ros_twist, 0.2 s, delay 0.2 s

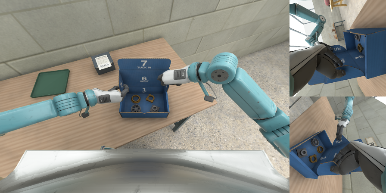R 422 -92 188, 45 10 -89, 1 99 12, 12, tips 15 25 125, 21 51 125, 4 53 125. L 414 100 158, 83 -31 -47, 26 95 -16, 15, tips 15 -23 125, 21 -53 126, 4 -52 126. Base. Head 0 60. Camera 119 0 595, 50 0 -87, 0 -100 0

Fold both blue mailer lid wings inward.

right_twist: {linear: {x: 0.000, y: 0.000, z: 0.000}, angular: {x: 0.00, y: 0.00, z: 0.00}}
right_gripper: {position: 0.000}
right_thumb: {thumb_x: 0.009, thumb_y: 0.065, thumb_z: -0.035}
right_index: {index_x: -0.001, index_y: -0.042, index_z: -0.026}
right_middle: {middle_x: -0.002, middle_y: -0.022, middle_z: -0.013}
left_twist: {linear: {x: 0.000, y: 0.000, z: 0.000}, angular: {x: 0.00, y: 0.00, z: 0.00}}
left_gripper: {position: 0.000}
left_thumb: {thumb_x: 0.004, thumb_y: -0.062, thumb_z: -0.030}
left_index: {index_x: -0.002, index_y: 0.040, index_z: -0.021}
left_middle: {middle_x: 0.005, middle_y: 0.024, middle_z: -0.010}
cmd_vel: {linear: {x: 0.000, y: 0.000}, angular: {z: 0.00}}
head: {pan: 0.00, tilt: 0.00}
